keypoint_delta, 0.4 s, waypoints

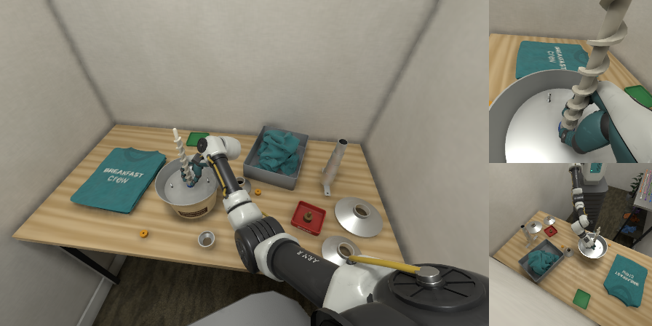R -205 611 502, -32 91 -27, -75 -7 66, 17, tips 15 31 124, 24 62 125, 7 64 125, -10 43 56, -22 42 51. Base. Head -23 46. Camera 751, 0 72 70, 100 0 0

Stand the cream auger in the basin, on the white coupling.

R499501499512500491490498510t500491500i500510500m500509500r500499501l500500500 B500500500 E500500
